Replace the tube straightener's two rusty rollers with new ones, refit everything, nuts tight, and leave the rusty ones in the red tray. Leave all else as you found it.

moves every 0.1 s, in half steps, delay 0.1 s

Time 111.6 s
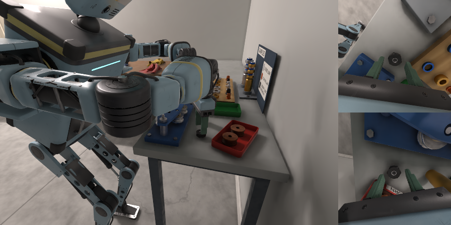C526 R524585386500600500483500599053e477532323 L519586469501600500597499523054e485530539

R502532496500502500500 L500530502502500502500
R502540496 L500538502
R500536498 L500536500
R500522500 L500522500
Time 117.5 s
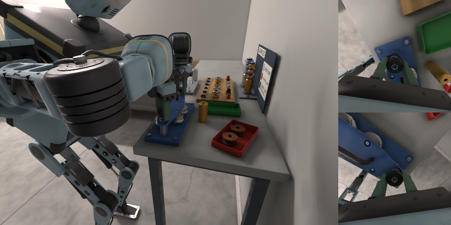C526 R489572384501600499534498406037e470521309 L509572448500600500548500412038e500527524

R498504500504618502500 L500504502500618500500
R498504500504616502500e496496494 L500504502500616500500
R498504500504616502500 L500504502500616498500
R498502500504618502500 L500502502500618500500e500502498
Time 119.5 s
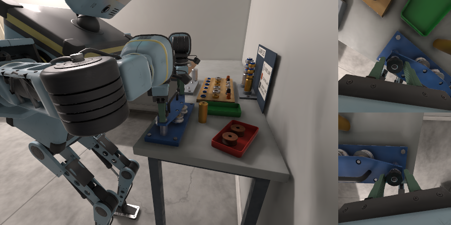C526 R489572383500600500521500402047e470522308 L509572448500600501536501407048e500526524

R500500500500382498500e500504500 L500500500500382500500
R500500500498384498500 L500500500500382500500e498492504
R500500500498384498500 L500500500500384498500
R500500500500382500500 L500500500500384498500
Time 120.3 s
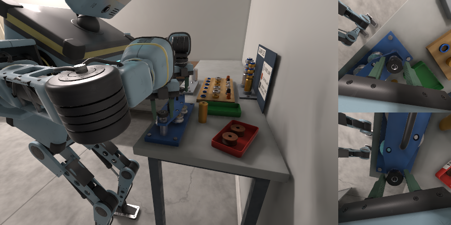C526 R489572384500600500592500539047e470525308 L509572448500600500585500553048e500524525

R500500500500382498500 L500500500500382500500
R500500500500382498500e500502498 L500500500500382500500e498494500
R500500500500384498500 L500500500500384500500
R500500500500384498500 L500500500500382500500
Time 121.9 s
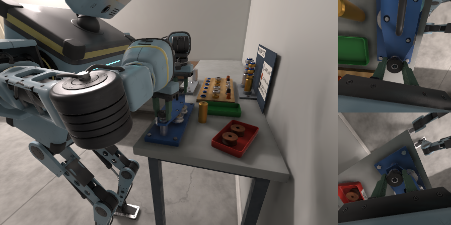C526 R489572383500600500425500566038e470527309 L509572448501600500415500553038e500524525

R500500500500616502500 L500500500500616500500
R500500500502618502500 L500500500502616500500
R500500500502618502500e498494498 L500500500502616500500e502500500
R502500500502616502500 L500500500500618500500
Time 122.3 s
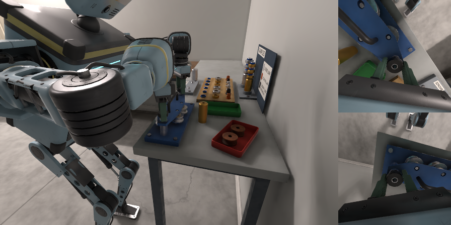C526 R489572384501600499502501600038e470525309 L509572448500600500486500599038e500524525

R502500500502616502500 L498500502500618500500
R502500498502618502500e498496496 L500500502502618500500
R500500498502618500500 L500500502502618500500e500496502
R500498498502618500500 L500500502500616500500
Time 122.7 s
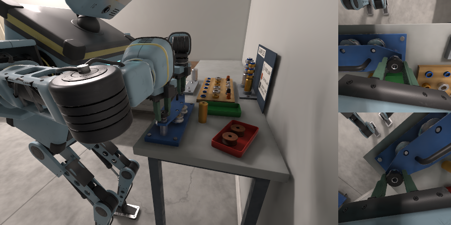C526 R489572384500600499578500562038e471524309 L509572448500600500568500573038e500524525

R500498498502618500500 L500500502502616500500
R500498498502618500500e498494498 L500500502502618498500
R500498496502618500500 L500500502500618498500
R498498496502618502500 L500500502500618498500e498502504
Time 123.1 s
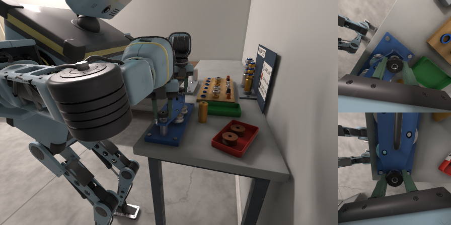C526 R489572384500600500598500479038e470524309 L509572448500600500600500494038e500526524

R498498496500618502500 L500500502500618498500
R498498496500618502500e498486498 L500500502500618498500
R498498498500618504500 L502500502500616498500
R496498498502616504500 L502500502500616498500e498498504
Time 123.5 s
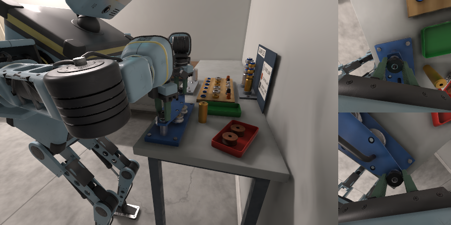C526 R489572384501600500555499416038e470522308 L509572448499600500567500426038e500526524

R496498498502616504500 L502500502500618498500
R496498498502618504500 L502500502500618498500
R496498500502618502500e498494496 L502500502500616498500
R496498500504618502500 L502500502500616498500e498498504
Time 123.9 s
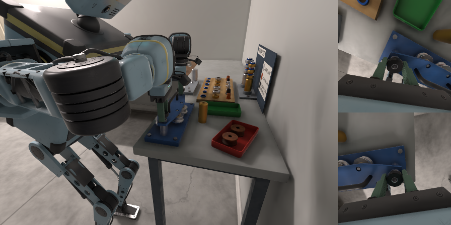C526 R489572383501600499460499408038e470521309 L509572448500600501475500403038e500527524

R498498500504616502500 L502500500500618498500
R498498500504612502500e496490496 L502500500500614500500
R498498502502590500500 L502500500500590500500
R498498502502564500510 L500500500498562500510
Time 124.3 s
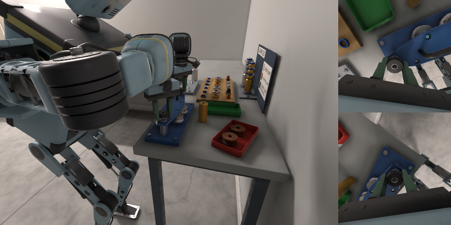C526 R489572383500600499406500465038e470519308 L509572448500600501413500451038e500527524

R498498502502534500500 L500500500498534500500
hold
hold
R500500500500492500500 L500500500500492500500
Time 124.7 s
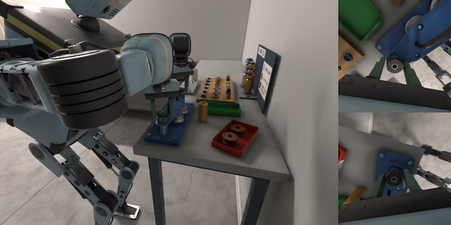C526 R489572384500600500402500479048e470519308 L509572448500600500407500464048e500528524

R500500500500450500500 L500500500500450500500e500492498
R500500500500406498500 L500500500500406500500
R500500500500386498500 L500500500500388500500
R500502500498384498500e502506502 L500500500500384500500
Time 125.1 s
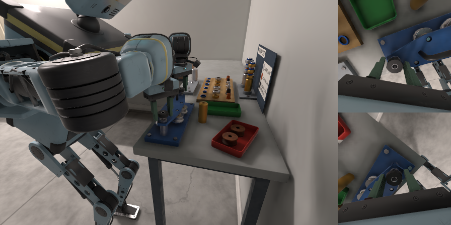C526 R489572384500600500430500429048e470520308 L509572448500600500441500419048e500527525

R502500500498384498500 L500500500500382500500
R500500500500382498500 L500500500500382500500e500492500
R500500500500382498500 L500500500500384500500
R500500498498384498500 L500500500500384500500
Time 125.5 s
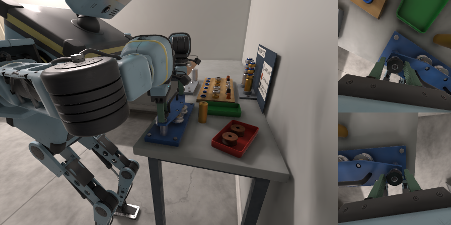C526 R489572384501600500511500401048e470522308 L509572448501600500525500403048e500526524

R500500500498384500500e502502502 L500500500498382500500
R500500500498382500500 L500500500498382500500e498496504
R500500500500382498500 L500500500500384500500
R500500500500384498500 L500500500500384500500
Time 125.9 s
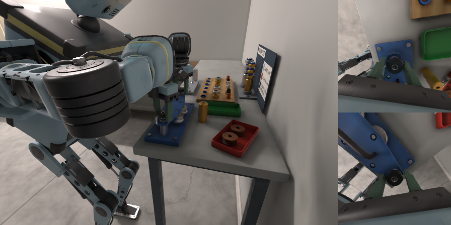C526 R489572384500600500584500445048e470523308 L509572448500600500591500458048e500526524

R500500500500384498500 L500500500500382500500e500496500
R500500500500382498500 L500500500500382500500
R500500500498382498500e500498500 L500500500498384500500
R500500500498384498500 L500500500498384500500
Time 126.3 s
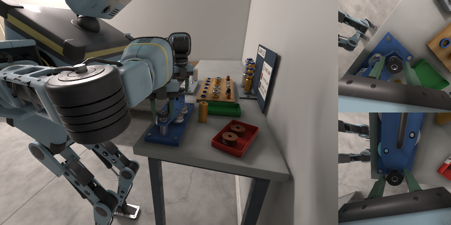C526 R489572383500600500596500530048e470524308 L509572448500600500590500543048e500525525

R500500502500384498500 L500500500500382500500e500492500
R500502500500384500500 L500500500500382500500
R500500498498382498500 L500500500500382500500
R500500500498382498500 L500500500500384500500
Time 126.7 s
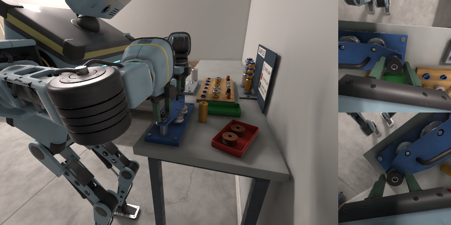C526 R489572383500600500538500592048e470525308 L509572448500600500523500597048e500525525

R500500500500382498500e500500500 L500500500500384500500e500492500
R500500500500384500500 L500500500500382500500
R500500500500384498500 L500498500500382500500
R500500500500388498500 L500500500500388500500
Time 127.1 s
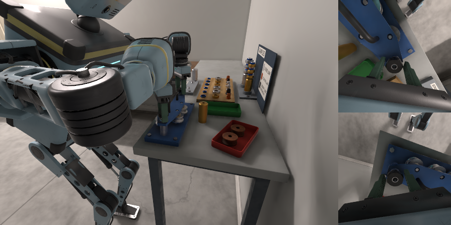C526 R489572383500600500463500593048e470526309 L509572448501600500449500586048e500524525

R500500500500410500500 L500500500500410500500e500494500
R500500500500436500480 L500500500500438500480
R500500500500466500500 L500500500500468500500
hold
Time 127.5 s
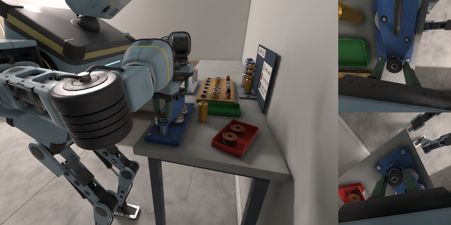C526 R489572384500600500416500554039e470527309 L509572448501600501409500541039e500523525

L500500500
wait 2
R500500500500550500500e500492500 L500500500500548500500
R500500500500598500500 L500500500500598500500
R500500500500616502500 L500500500500616500500
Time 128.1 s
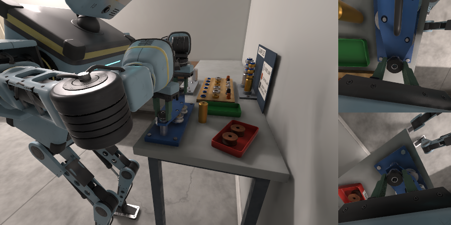C526 R489572384500600500432500573038e470526309 L509572448501600500422500562038e500524525

R500500500500616502500e500494500 L500500500500616500500e500500500
R500500500500616502500 L500500500500616500500
R500500500502618502500 L500500500500618500500
R500500498502618502500e498494498 L500500502500618500500e498500502
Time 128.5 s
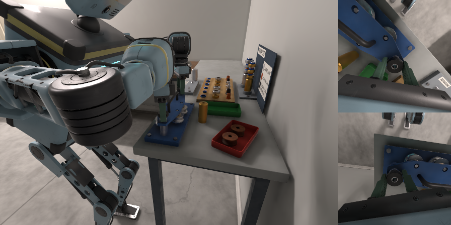C526 R489572384501600499502501600038e471526309 L509572448500600500487500599038e500524525

R500500498502618502500 L500500502502618500500
R500500498502618502500 L500500502502616500500
R500500498502618502500e498494498 L500500502500616500500
R500500498502618502500 L500500502502618500500
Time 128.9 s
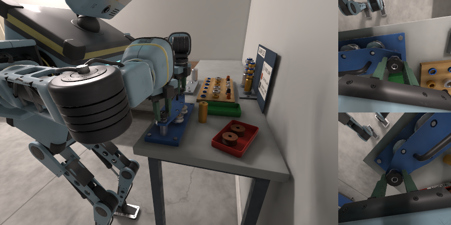C526 R489572384500600500585500553038e470524309 L509572448500600500576500565038e500525525

R500500498500618502500 L500500502502618498500e500498502
R500500498500616502500 L500500502500618500500
R498500498502616502500 L500500502500616500500
R498500498502618502500e498494498 L500500502500616498500
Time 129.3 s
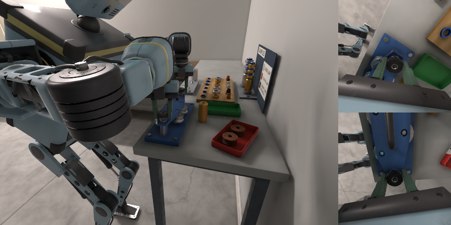C526 R489572384501600500595499468038e470524308 L509572448500600500598500483038e500526524

R498500498502618502500 L500500502500618498500e498498502
R498500498502616504500 L500500502500618498500
R498500498502616504500 L502500502500616498500
R498500500502618504500e498490496 L502500502500616498500
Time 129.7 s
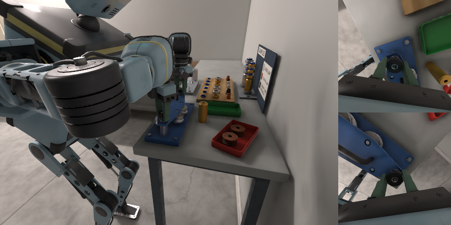C526 R489572384501600499536499407038e470522309 L509572448500600500549500413038e500526524

R498500500502618502500 L502500502500618498500e498498504
R498500500504618502500 L502500502500618498500
R498500500504618502500 L502500500500616498500
R498500500504618502500 L502500500500616500500
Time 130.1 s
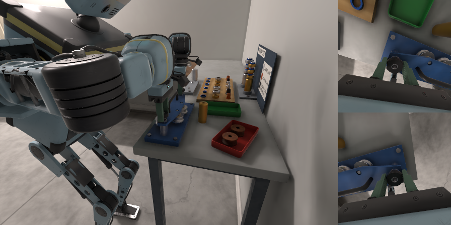C526 R489572383501600499450499413038e470520309 L509572448500600500464500407038e500527524

R498500500504612502500e496494496 L502500500500614500500e500500504
R498500500502590500500 L500500500500592500500
R500500500502562500510 L500500500500562500510
R500500500502532500509 L500500500500532500509
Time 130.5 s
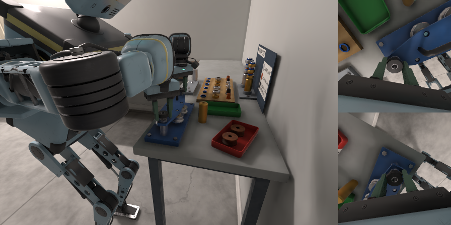C526 R489572383500600499405500470039e470519308 L509572448500600501410500456040e500527524

L500500500500512500500
R498500500500502500500
R500500500500492500500 L500500500500492500500
R500500500500450500500 L500500500500450500500
